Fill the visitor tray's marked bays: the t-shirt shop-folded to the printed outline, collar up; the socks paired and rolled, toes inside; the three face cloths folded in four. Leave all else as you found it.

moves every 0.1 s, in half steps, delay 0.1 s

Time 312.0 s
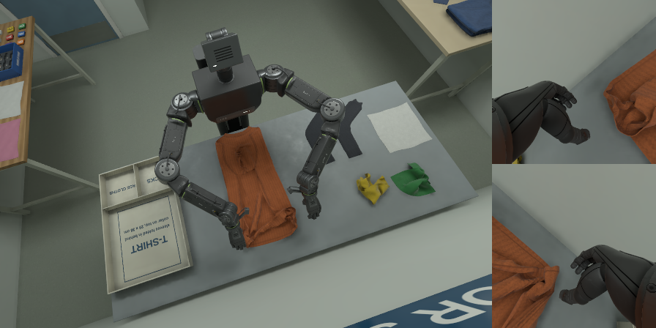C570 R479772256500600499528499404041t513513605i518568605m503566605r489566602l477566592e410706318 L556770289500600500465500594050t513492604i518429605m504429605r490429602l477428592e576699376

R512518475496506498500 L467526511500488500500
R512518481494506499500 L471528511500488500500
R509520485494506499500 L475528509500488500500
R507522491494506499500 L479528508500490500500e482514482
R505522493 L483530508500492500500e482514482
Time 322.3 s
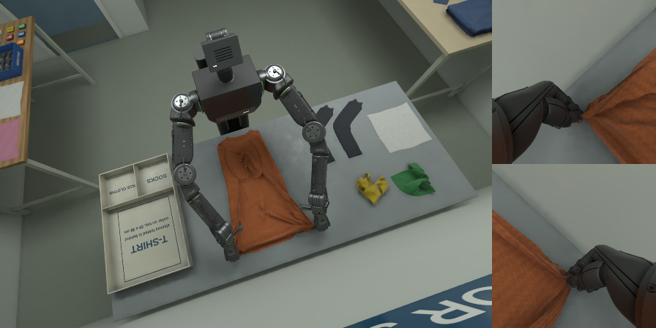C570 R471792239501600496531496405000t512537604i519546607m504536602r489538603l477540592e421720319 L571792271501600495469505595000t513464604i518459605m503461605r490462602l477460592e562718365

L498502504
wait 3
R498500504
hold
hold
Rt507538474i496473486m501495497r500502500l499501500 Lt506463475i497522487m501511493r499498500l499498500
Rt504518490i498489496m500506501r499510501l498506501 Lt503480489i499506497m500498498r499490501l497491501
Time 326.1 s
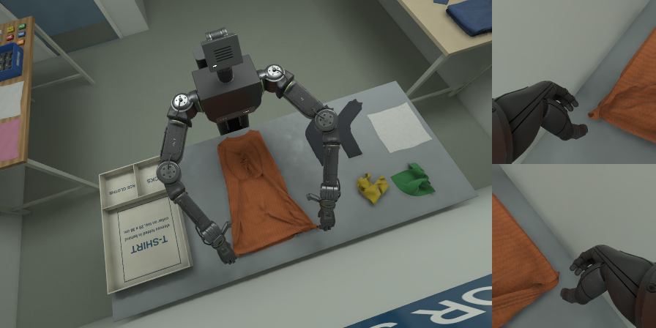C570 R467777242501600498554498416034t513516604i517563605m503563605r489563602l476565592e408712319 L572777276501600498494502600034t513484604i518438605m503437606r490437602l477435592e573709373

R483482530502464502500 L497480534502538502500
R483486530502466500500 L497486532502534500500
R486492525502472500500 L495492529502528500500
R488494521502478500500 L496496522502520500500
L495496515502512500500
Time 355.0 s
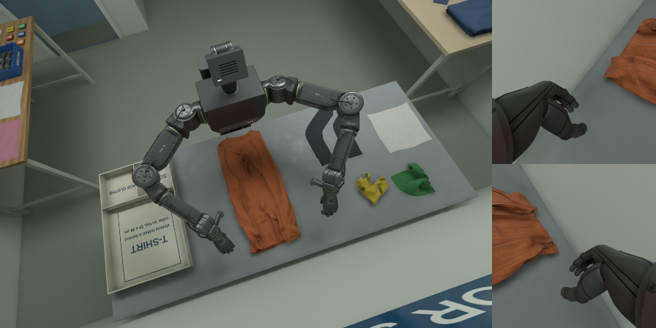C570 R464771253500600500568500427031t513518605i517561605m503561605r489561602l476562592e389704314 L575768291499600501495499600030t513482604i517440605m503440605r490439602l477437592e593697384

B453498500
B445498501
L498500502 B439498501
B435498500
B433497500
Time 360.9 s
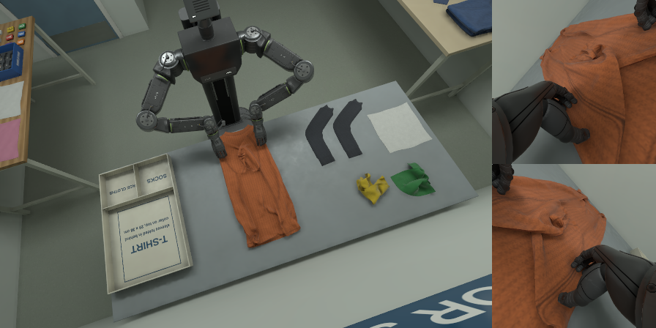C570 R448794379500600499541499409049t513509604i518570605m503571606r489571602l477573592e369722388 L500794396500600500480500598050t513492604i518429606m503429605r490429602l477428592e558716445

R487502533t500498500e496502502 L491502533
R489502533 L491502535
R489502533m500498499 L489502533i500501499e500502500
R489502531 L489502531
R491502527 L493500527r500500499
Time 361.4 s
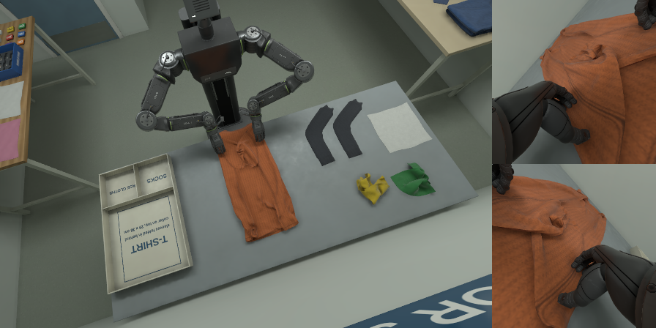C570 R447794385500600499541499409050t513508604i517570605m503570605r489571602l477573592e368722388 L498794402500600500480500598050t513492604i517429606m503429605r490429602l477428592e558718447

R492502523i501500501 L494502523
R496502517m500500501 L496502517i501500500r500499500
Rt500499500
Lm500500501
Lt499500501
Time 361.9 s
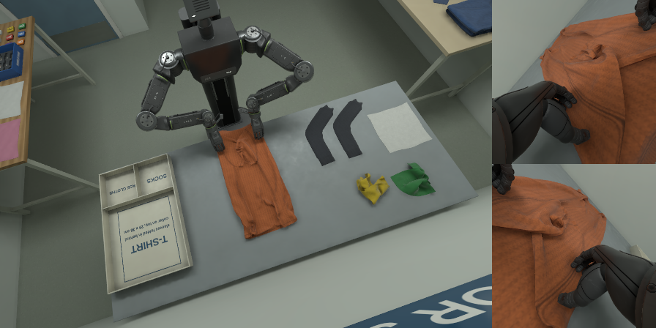C570 R445794389500600499541499409050t513508604i518571606m503570605r489571602l477573592e367723389 L496794405500600500480500598050t512492605i518429605m503429605r490429602l477428592e558718447

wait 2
Ri500499499 Lt500501500i500501501
L500502504
hold
Rm499500500 Lt500498500i500503500m500502500r500505500l500505500
Lt500493499i500505499m500503499r500507500l500506500
Lt501488499i499507499m500504499
Rm500501500 Lt501491499m500504499r500505500l500504500
Rm501500500 Li500505500m500504500r500505500l500505500
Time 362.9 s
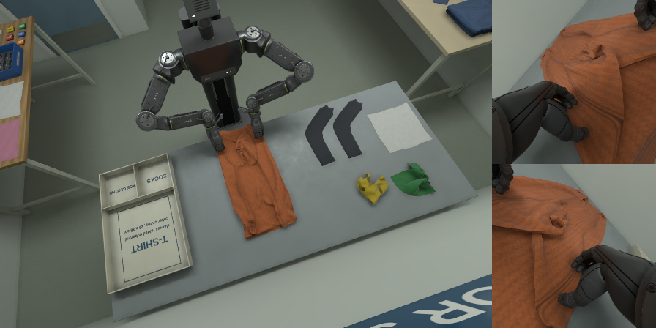C570 R445794389500600499541499409050t513508604i518570605m503570605r489571602l477573592e368724389 L496794406500600500480500598042t513487604i518433605m503432605r490434602l477433592e558718447

Rt499500500 Lt500499500i500504500m500504500r500506500l500506500
Lr500505500
R498502502i500500501 Li500503500m500503500r500504500l500503500
Lt500501500r500503500
Ll500502500
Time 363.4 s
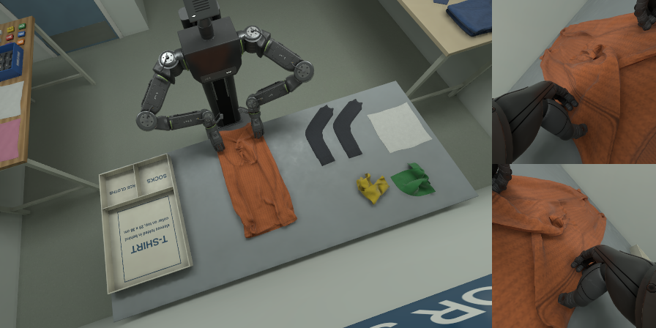C570 R445794389500600500541500409050t512508604i518571605m503571605r489571602l477573592e368724389 L496794406500600500480500598034t513483604i517437605m503436605r490441602l476440592e558718447

Lm500502500r500502500
hold
Rt500500501
Ri499501499
hold
Rr500498500l500498500
Rt500506499i500497500m500498500r500495500l500495500
Rt501514498i500493500m500496500
Rt501522496i500489499m500494499r500496500l500497500
Rt501516497i500490499m500493499r500495500l500495500
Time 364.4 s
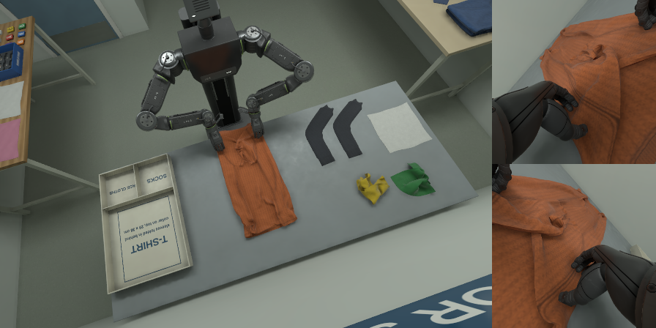C570 R445794389500600500541500409044t513512605i517569605m504569605r489568602l477568592e367723389 L496794406500600500480500598034t513484604i517438605m503437605r490443602l476441592e558718447

Rt500507499m500493500r500492500l500493500
R498500502t500499500r500492500l500493500 L500500502t500501500
R498488502t500493502i500502501m500500501r500499501l500499500 L500488502t500504501i500497501m500497501r500496501l500496501
R498472500t499482503i501513502m500511501r500513501l500510500 L500472500t499512501i500488501m500488501r500485501l500485500
R500452496t499473502i501520501m500520501r500522500l499520497 L502452496t500518500i500481500m500481500r500481501l498478497
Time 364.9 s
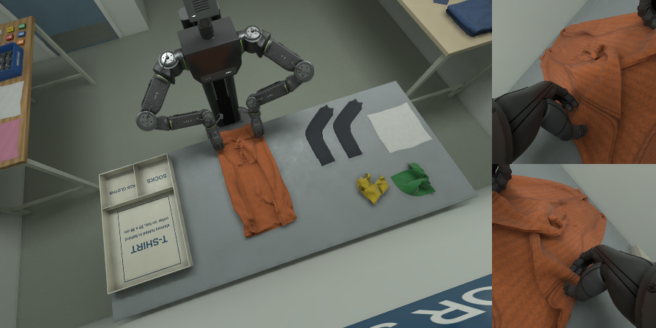C570 R445794389500600500541500409024t513525603i517560604m504562605r489559603l477561592e367723389 L496794406500600500480500598035t513485604i517438605m503437605r490443602l476441592e558718447

R501438490t499476500i500520500m500519500r500519499l500519496 L503440492t500516499i500483499m500483499r500479499l500483497e508458503
R504442483i500512499r500512499 L507444485t500510499r500486499l501491497
R506458475r500505499 L510456477m500496500r500492499l502497499
R510472463e505470493 L515472464l501498499
R511482449e503472494 L519480452
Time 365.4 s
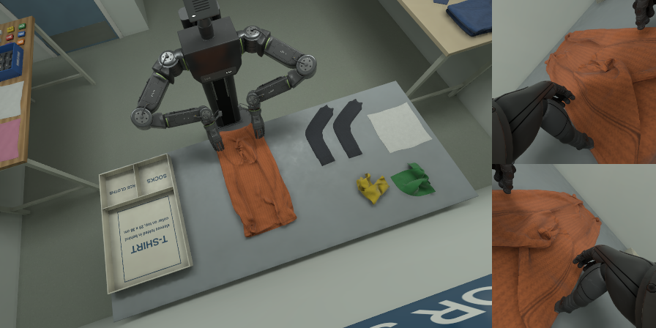C570 R446783386500600500541500409074t512497604i518583605m503583605r489583603l476583588e365717388 L498783403500600500480500598074t512504604i518418605m503417605r490418603l477420590e560711448

R516486434 L526486439
R519488424 L529488429
R520490416 L532490420e492482485
R523490409 L534492414e488484483
R523492407 L537492410e484488477
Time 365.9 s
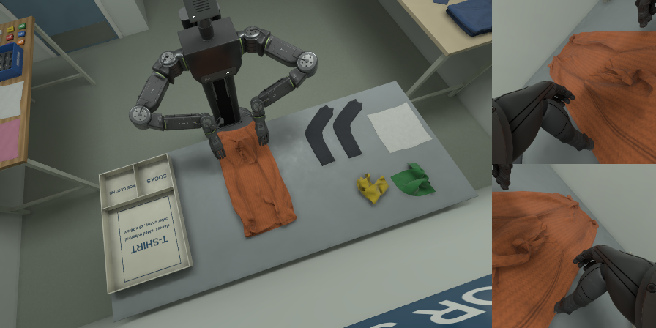C570 R449780372500600500541500409075t512496604i518583605m503583605r489583602l477583588e367713387 L503780389500600501480499598075t512504604i518417605m503417605r490417602l476417589e560707447

R525494405 L537494408e482490476
R525494407 L537494410
R523496409 L536496412
R523498411498502500500 L534498414498498500500
R523504411 L532504414
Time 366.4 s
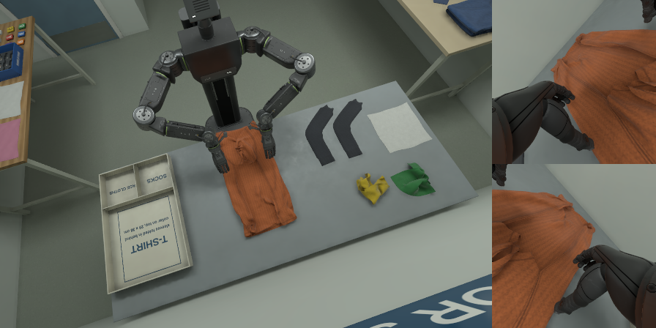C570 R454779353500600500541501409075t512496604i518583605m503583605r489583602l477583588e374711385 L511779371500600501480499598075t512504604i518417605m503417605r490417602l476417588e556705442

R525512409498504500500e561508486 L534512414498496500500e464512457
R525520409e565512488 L536520412e454518456
R522528417498504498500 L532528420498496498500e454524458
R517534432498504498500 L526534435498496498500
R512542457498504500500 L516542458
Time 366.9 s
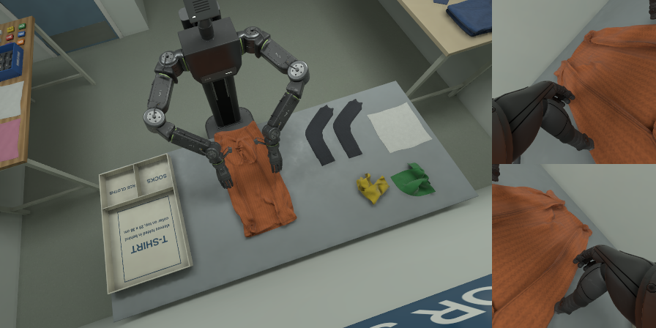C570 R460782331500600501539501408075t512496604i518583605m503583605r489583602l477583588e386712382 L519782350500600501478499597075t512504604i518417605m503417605r490417602l476417588e548707434

R506546479 L506548481
R502550496 L502550496500498500500
R500546502 L498546502
R498534504 L498532504
L500516502
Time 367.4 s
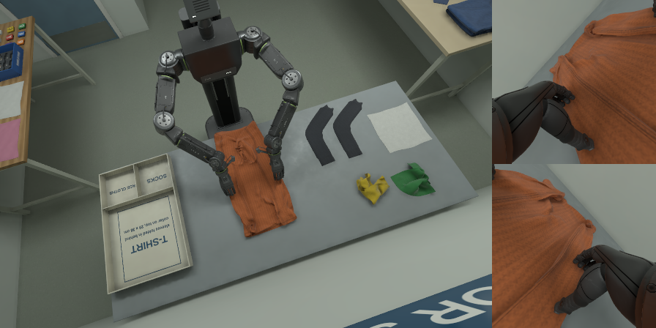C570 R462792325500600500537500407075t512496604i518583605m503583605r489583602l477583588e393719382 L521792344500600501476499597075t512504604i518417605m503417605r490417602l476417588e542715430

L500506502
hold
Rt501499500m500499500
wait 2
L498500504500500500500i500499500
hold
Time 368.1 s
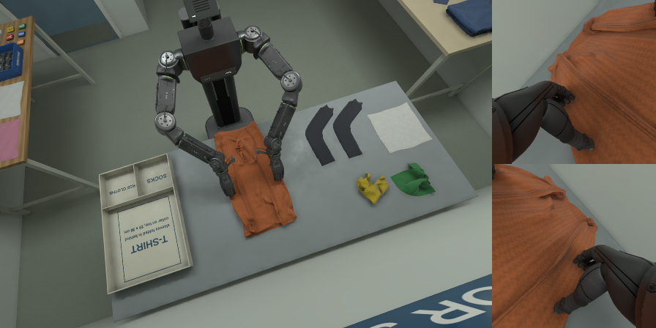C570 R462794325500600499537500407075t513496604i518583605m503584605r489583602l477583588e393720383 L521794344500600500476500597075t512505604i518417605m503417605r490417602l476417588e542716429

R502502504 L498500502
R504502504m500499501 L494500501
R507502505 L490500499t501500501
R509502507i500499501m500499501 L486500497
R513502507 L484500498m501500500
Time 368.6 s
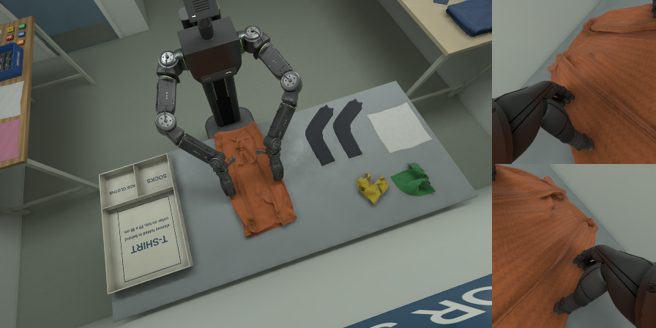C570 R462794325500600499537500407075t513495604i518583605m503583605r489583602l477583588e393720383 L521794344500600500476500597075t512504604i517416605m503417605r490417602l476417588e542716429

R515502507 L482500496
R515502507 L483500496t501501500i500501501
R513502509 L483500496t500497501i500503501m500502500r500506500l500504502
R511502509502500500500t501500501 L486500497t500491501i500506501m500503500
R509502507i500501499 L488502499t500485502i500509501m500504500
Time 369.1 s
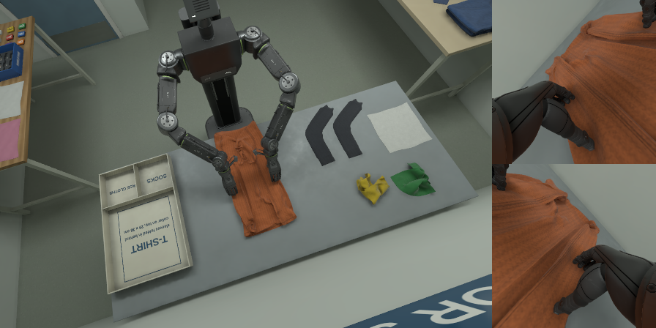C570 R465794326500600499537499407075t513495604i517582606m503583606r489583602l477583588e396721383 L517794343500600500476500597075t512504605i517417606m504417605r490418602l476418589e539717428

R507502505m501499499 Lt501486502e491498495
Rt500503501i500501500m501500500r500497500 Lt501493500m500502500r500502500l500502501
Rt500510501i500497501m500498500r500496500l500497502 Lt501499499i500501499
Rt501516502i500493502m500496501r500496500 L500502502t501504499i500499499m500499500
Rt501517501i500492501m500496500 Lm500499500r500502500l500502501
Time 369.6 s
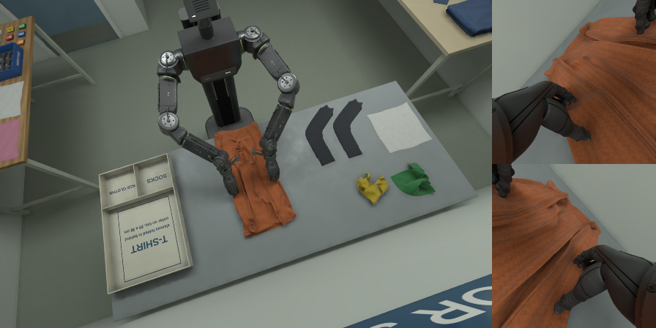C570 R467794326500600500537500407073t512497605i517583606m503583605r489581602l476582589e397721383 L515794342500600500476500597058t512494606i517424606m503422605r490423602l476422591e538716427

Rt501511500i500494501 Lt501503499m500501500r500503500l501503501
Rt500504500i500498500m500499500r500499500l500499500 Lt501503499
Rt500498499r500498500l500498501 Lt500503499m500501500
Rt500496499i500500499r500497500 Lr500502500l500501500
R498500502t500504500i500496500m500498500 L500498502t500493500i500505500m500503500
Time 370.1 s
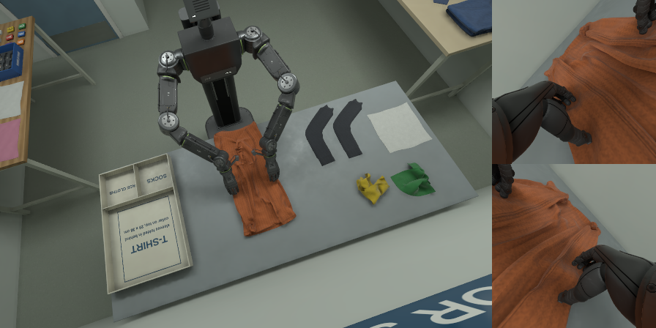C570 R467793326500600500537500407057t513509606i517578607m503579605r489578602l476579590e397721383 L515794342500600500476500597063t512498605i517423606m503422605r490426602l477425592e538716427

R498492502t501522497i500487500m500492500r500497500l501498501 L500488502t501477499i500513500m500508500
R498480502t503539489i500477498m500487498r500497500l500497501 L500476500t503460492i500522498m500513499r500501500l500501500
R498464502t504538486i500477497m500487498r500496500l500496501e499478494 L500464500t504457486i500525496m500516498r500504500l500504500
R500452500t504532482i500473492m501478496r500492500l500492501 L502454500t504466483i500525493m500520497r500510500l500510500
R502446498t501510495i500485495m500483498r500487500l500488500 L504446498t498520505i500494501m500504501l499507500
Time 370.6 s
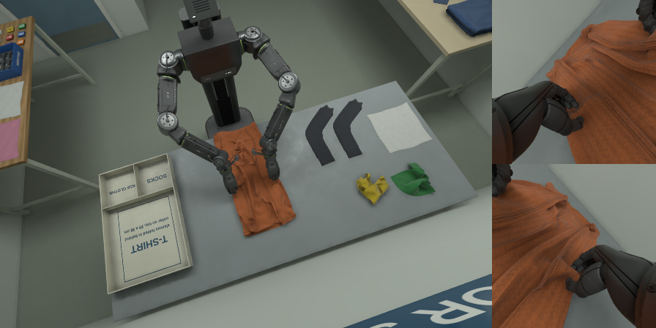C570 R467791326500600500537500407010t515540598i517557605m503567604r489574602l477575592e396719382 L515791342500600500476500597012t514464600i517444604m503434604r490429602l477428592e539714427

R503444494500498500500t499498502i499490497m500489499r500484500l500484500 L506444495500502500500m500497502r500505500l500504500
R505448491t498491506i499493499m500496501r500484500l500485499 L509446491
R505458491500498500500t498488507i500496500r500488500l500489500 L511460493500502500500t499513502i500495501m500497501
Rt498489506i500498500l500493500 L508476497e498484498
Rt499493503m500499501r500495500l500496500 Le496490496
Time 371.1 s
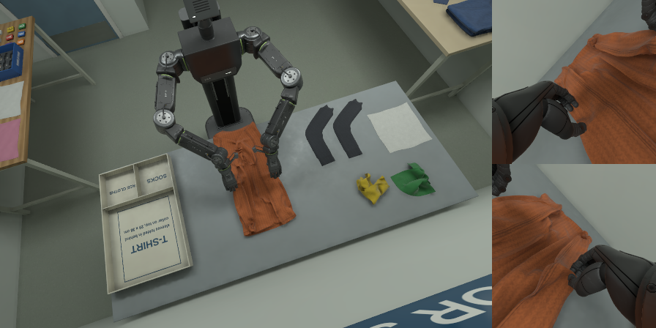C570 R468780325500600500538500408001t514539600i517551604m504553604r489553602l477555592e395713381 L517780340500600500477500597032t512482604i517438605m503437605r490437602l477435592e541709428

Rt499489503i500504501m500502501r500501500l500501500
Rt500485502i500509501m500508501r500509500l500510500
Rt500485502i500511501m500510501r500512500l499513500
Rt500490500m500508500l500509500
Rt500495500r500506500l501505500
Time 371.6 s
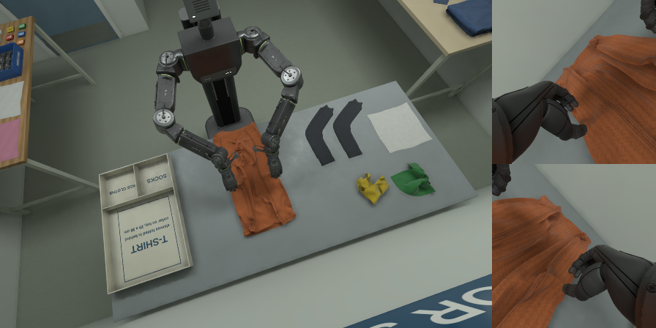C570 R468779324500600500538500408025t513521605i517559605m504559605r489557602l476560592e395713381 L517779340500600500477500597034t512484604i518438606m503437605r490437602l477435592e541707428

hold
hold
B502500500
B507500500
B516500500
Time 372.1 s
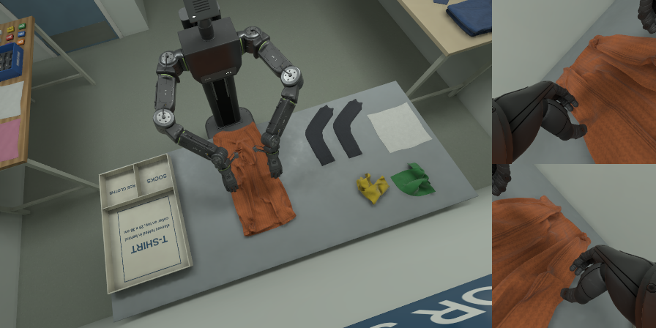C570 R468779324500600500538500408034t513516605i517563606m504562605r489563602l477565592e395713381 L517779340500600500477500597034t512484604i518438606m503437605r490437602l477435592e541707428

B525501500
B533501500
B539501500
R500498502 B545500500
B549501500
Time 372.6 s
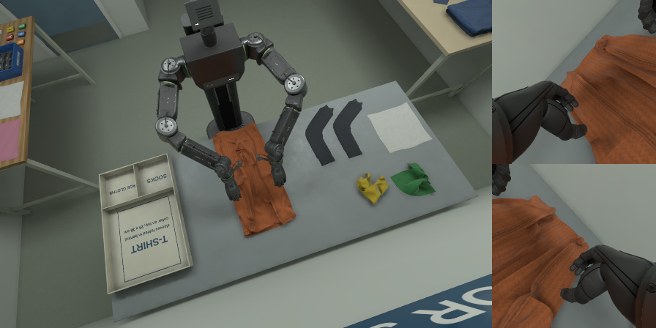C570 R473779311500600500538500408034t513516605i517563606m504562605r489563602l477565592e400713368 L522779327500600500477500597034t512484604i518438606m503437605r490437602l477435592e545708414

B550501500
B550501500
B549500500
B547501500
B542501500
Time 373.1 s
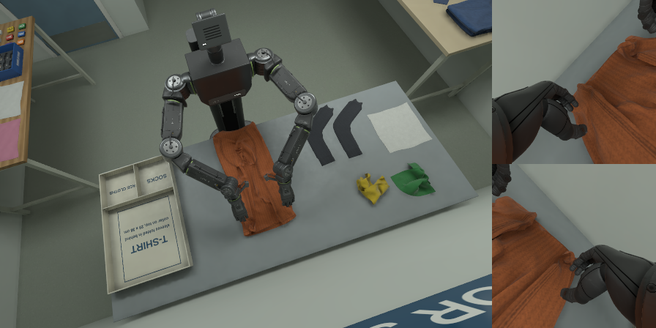C570 R481779286500600500538500408034t513516605i517563606m504562605r489563602l477565592e408713343 L531779301500600500477500597034t512484604i518438606m503437605r490437602l477435592e554707390

B536501500
B528500500
B520500500
B511500500
hold
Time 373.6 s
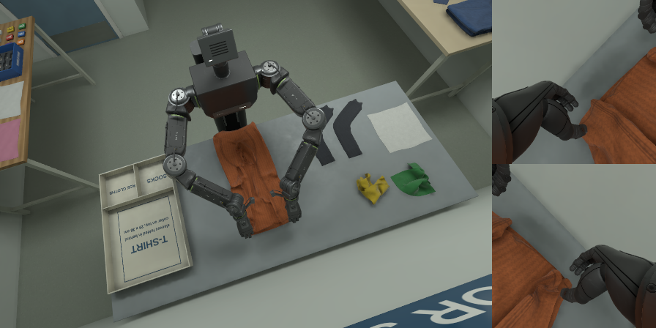C570 R487779269500600500538500408034t513516605i517563606m504562605r489563602l477565592e414713326 L536779285500600500477500597034t512484604i518438606m503437605r490437602l477435592e560707373

hold
hold
hold
hold
hold
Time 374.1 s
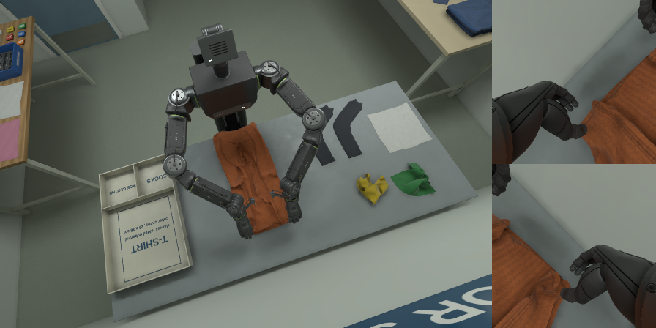C570 R487779268500600500538500408034t513516605i517563606m504562605r489563602l477565592e414713325 L536779284500600500477500597034t512484604i518438606m503437605r490437602l477435592e560707372

hold
hold
R498502500502500500500t500498500i500501500m500502500r500502500l500502500 L498502502502500500500t500502500i500498500m500498500r500498500l500498500
R500508496i500502500 L498508502
R499516494504500502500 L498516500506500501500
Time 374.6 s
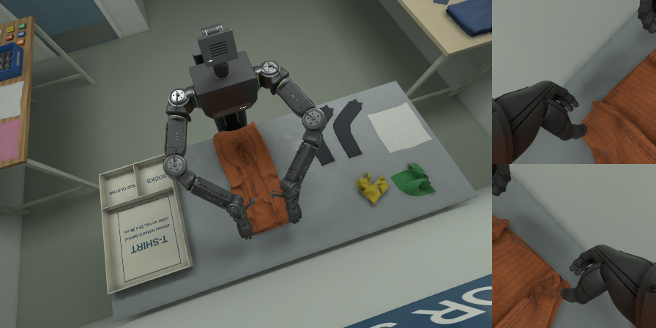C570 R487779268500600500538500408034t513516605i517563606m504563605r489563602l477565592e414713325 L537779284500600500477500597034t512484604i518437606m503437605r490436602l477435592e560708372

R499520492506502503500 L498520500506498501500
R497524492509502505500 L498526500508498503500
R497528492509502505500 L498528502508498503500
R500530496508500503500 L500530502508500501500
R500530500506500501500 L500530502508500501500
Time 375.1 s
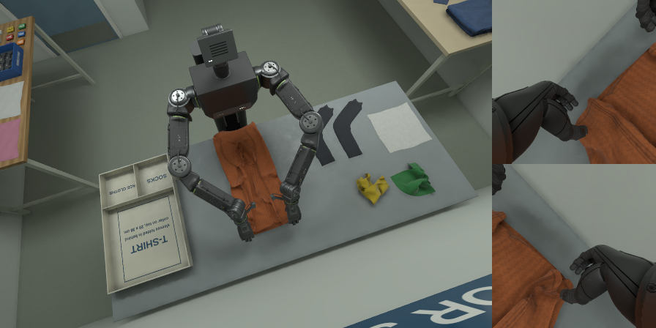C570 R487784266497600506537506408037t512514605i517564606m504564605r489565602l477566592e419716326 L536784284498600506476494597037t512486604i518436606m503435605r490435602l477433592e557711370

R500530502506500501500 L498530502508500501500
R498528502506502501500 L498530504
R498528502504502504500 L498528504504500502500
R498526502504500502500 L498526502504500500500
R498520502502500502500 L500520502504500500500
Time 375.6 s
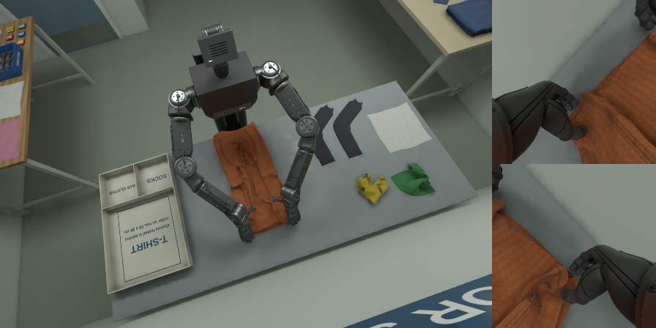C570 R487791266496599511537512408037t512514605i517564606m504564605r489565602l477566592e423720327 L536791284497599511476488596037t512486604i518436606m503435605r490435602l477433592e554716369

R498516502502500502500 L500514502
L498508504
L498504504
hold
hold
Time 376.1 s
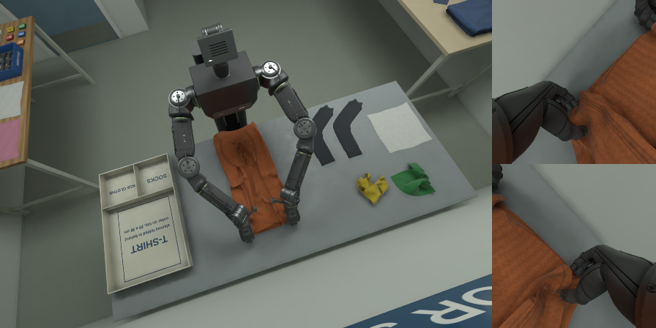C570 R487794266495599512537513408038t512514605i517565605m504564605r489565602l477566592e425723328 L536794284497599513476487596037t512486604i518436605m503435605r490435602l477433592e552718368

Ri501500500
Li500499500
Rt500499500
Rt500501500i500499500m500499500r500499500 Lt501498500i500501500m500501500r500501500
Rt500505500i500495500m500495500r500495500l500497500 Lt501495500i500505500m500505500r500505500l500504500
R499502506 L498502504
Rt500505500i500495500m500495500r500495500l500497500 L499502506t500496500i500504500m500505500r500505500
Rt500505500i500495500m500495500r500495500l500497500 Lt500496500i500504500m500505500r500505500l500504500
R497502506t500505500i500495500m500495500r500495500l500496500 L499502508t500496500i500504500m500505500r500505500l500504500
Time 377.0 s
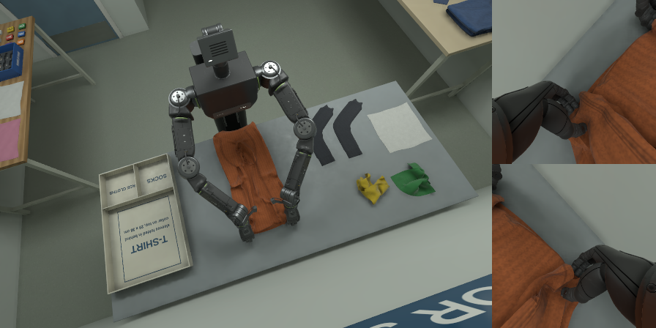C570 R487794266495599512537513408029t512518605i518560605m504560605r489560602l477564592e425723328 L536794284497599513476487596028t513481604i517441605m503440605r490440602l477437592e552718368

Rt500505500i500495500m500495500r500495500 Lt500496500i500504500m500505500r500505500l500504500
R497500506t500506500i500495500m500495500r500495500l500496500 L497500506t500496500i500504501m500505500r500505500l500505500
R497500506i500495500m500495500r500495500l500495500 L497500506t500496500m500505500r500505500l500505500
R499500506t500506500i500495500m500494500r500494500l500495500 L499500506t500496500i500504500m500506500r500506500l500505500
R499502506t500507500i500494500m500494500r500494500l500494500 L499502506t500495500i500506500m500506500r500506500l500506500
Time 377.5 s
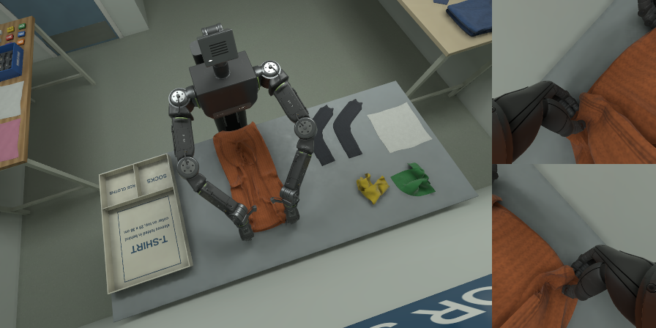C570 R487794267495599513537514408019t513522605i518554606m504554606r489552602l477558592e424722327 L536794285497599513476487596017t513476605i517447606m503447606r490447602l477443592e553718368

R499502506t500506499i500494499m500494499r500494500l500494500 L499502506t500495500i500506500m500506500r500506500l500506500
R497502506t500503499i500493499m500493499r500494500l500494500 L499500506t500494500i500506500m500506500r500506500l500506500
Ri500493500m500493499r500494500l500494500 L499500506t500493499i500507499m500507499r500506500l500506500
Rm500494499r500494500l500494500 L499500506t500493499i500507499m500507499r500506500l500506500
R498500504i500493499m500494499r500495500l500494500 L499500506t500493499i500507499m500507499r500506499l500506500
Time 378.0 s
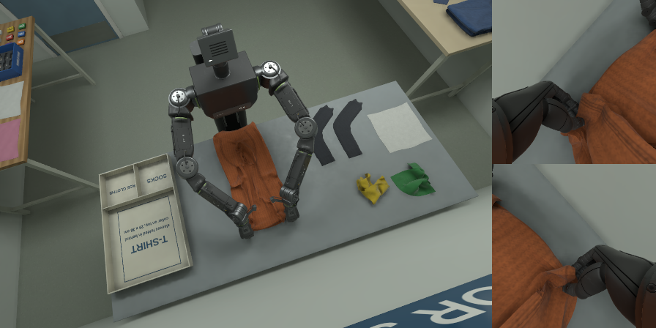C570 R487794267495599513537514408010t513524605i518547605m503547606r489544603l477550592e423722327 L536794285497599513476487596006t513472605i517453606m503455606r490455603l476451592e554718369

Ri500493497m500494499l500494500 Lt500493499i500506498l501506499
Ri500494498m500494499l501494499 Lt500494499i500504499m501502499
Rt501515496i499493497m500496498 Lt502476491i499512495m501507496
Rt503531487i498485493m501493495 Lt505462479i497521490m502512493l500501500
Rt506544475i497477487m501489492 Lt507455470i496526486m502515491
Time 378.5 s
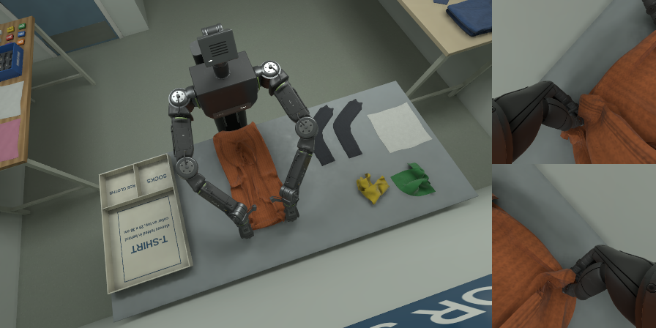C570 R487794267495599513537514408005t513523605i518541605m503541606r489539603l477540592e423722327 L536794286497599513476487596000t513471606i518457606m503459606r490462602l477460591e554717369

Rt507543474i497476486
Rm501488493 Lt507455469i496525485m503515491
Rt506542474i497474485m500487493
R496498504t506542473 L500496502i496526485
R495490507498500498500t507543473i496474484m502486492 L498488502498500500500e500490498
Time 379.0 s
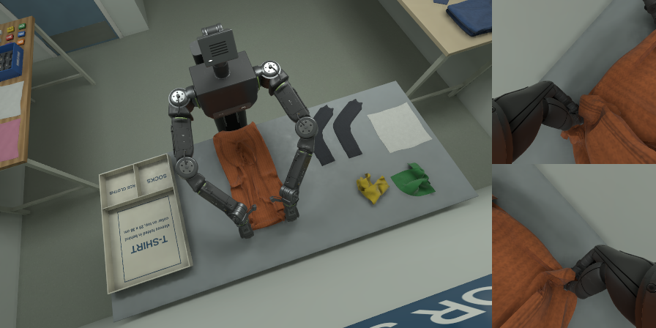C570 R487794268495599513537514408002t513528604i518542605m503542605r489539603l477539591e423722327 L536794286497599513476487596000t513469605i518457606m503460606r490462602l477460592e554717369

R493478509494500497500i496474484m502486492e479482494 L498478502494500499500t507456470
R491466513491500495500e469472493 L496466504490500499500
R490454517487500495500m502486492 L497454506488500497500
R490448521485500495500t507544472 L497446508486500497500
R490442521483500494500 L497442512483500496500
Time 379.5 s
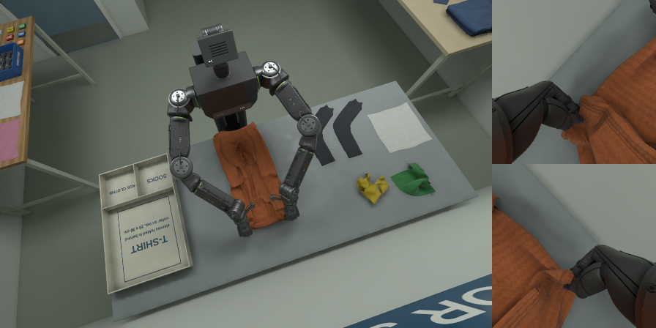C570 R486790269497600509537510408001t513528604i518542605m503541606r489539603l477539591e417718326 L535790286498600509476490597000t513468605i518457606m503460606r490462602l477460592e557713370

R492442523483500494500m502485492 L494440519482500496500
R492440523483500494500 L492442523482500496500
R492442525483500494500 L491442527482500496500
R492442525483500494500m502485491 L493442529482500496500e528470523
R492444525485500493500 L491444529483500496500e524470522
